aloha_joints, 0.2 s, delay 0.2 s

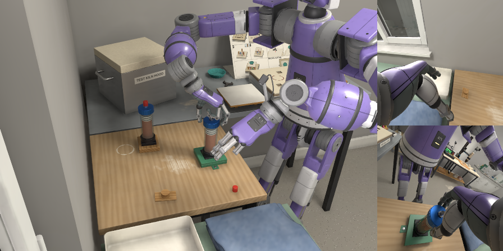R joints 95 43 -94 98 121 -76 -85, 371 -102 167, 0 0 -100, -68 73 0, 63, tips 15 8 124, 24 86 125, 7 86 126, -10 40 66. L joints 78 58 -64 116 54 -60 80, 511 139 254, 9 -49 -87, -98 -18 0, 96, tips 15 9 124, 23 -103 125, 6 -103 125, -10 -40 66. Torso joints 518. Base. Camera 1072 714 818, -50 -68 -53, -81 59 0
[1.355, 1.011, -1.125, 2.027, 0.947, -1.052, 1.393, 1.00, 0.015, 0.009, 0.124, 0.023, -0.103, 0.125, 0.006, -0.103, 0.125, -0.010, -0.040, 0.066, 1.652, 0.757, -1.636, 1.707, 2.105, -1.327, -1.490, 0.65, 0.015, 0.008, 0.124, 0.024, 0.086, 0.125, 0.007, 0.086, 0.126, -0.010, 0.040, 0.066, 0.518, 0.000, 0.000, 0.000]

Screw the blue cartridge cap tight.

[1.357, 1.012, -1.123, 2.030, 0.948, -1.053, 1.393, 1.00, 0.015, 0.009, 0.125, 0.023, -0.103, 0.126, 0.006, -0.103, 0.125, -0.010, -0.040, 0.065, 1.705, 0.545, -1.697, 1.553, 2.099, -1.659, -1.975, 0.66, 0.015, 0.008, 0.124, 0.024, 0.086, 0.125, 0.007, 0.085, 0.126, -0.010, 0.040, 0.065, 0.518, 0.000, 0.000, 0.000]
